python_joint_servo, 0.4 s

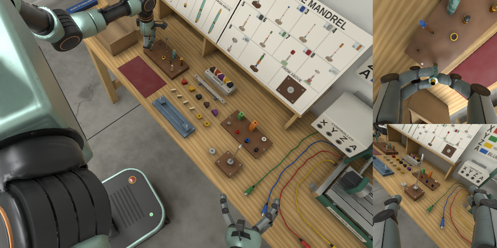R joints -41 58 102 -14 25 119, 408 -351 194, 75 55 -36, 66 -65 39, 126, tips 0 -75 146, 12 74 147, -12 74 147. L joints 17 22 68 19 -85 40, 506 426 69, 3 5 -100, -67 -74 -6, 5, tips 0 12 129, 12 -10 130, -12 -10 131. Torso joints 931. Base. Camera 170 -336 927, 27 35 -90, 84 -54 4
right.servo_j([-0.717, 1.010, 1.779, -0.251, 0.430, 2.077])
right.gripper.move(0.126)
right.move_thumb(0.000, -0.075, 0.146)
right.move_index(0.012, 0.074, 0.147)
right.move_middle(-0.012, 0.074, 0.147)
left.servo_j([0.305, 0.392, 1.189, 0.331, -1.480, 0.699])
left.gripper.move(0.005)
left.move_thumb(0.000, 0.012, 0.129)
left.move_index(0.012, -0.010, 0.130)
left.move_middle(-0.012, -0.010, 0.131)
torso.move(0.931)
base.move(0.000, 0.000, 0.000)

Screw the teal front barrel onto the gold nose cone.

right.servo_j([-0.717, 1.010, 1.780, -0.252, 0.429, 2.079])
left.servo_j([0.293, 0.406, 1.189, 0.368, -1.458, 0.284])
left.gripper.move(0.000)
left.move_thumb(0.000, 0.010, 0.128)
left.move_index(0.012, -0.007, 0.129)
left.move_middle(-0.012, -0.007, 0.130)
